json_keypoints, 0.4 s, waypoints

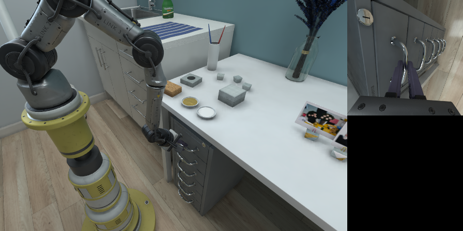R 376 -131 29, 64 0 -77, -77 0 -64, 12. Camera 12 -546 653, 47 62 -62, 79 -62 -3
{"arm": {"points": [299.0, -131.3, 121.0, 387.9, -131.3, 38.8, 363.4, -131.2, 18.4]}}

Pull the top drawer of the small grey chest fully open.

{"arm": {"points": [281.0, -132.4, 123.1, 364.3, -132.2, 36.1, 348.7, -132.1, 23.5]}}
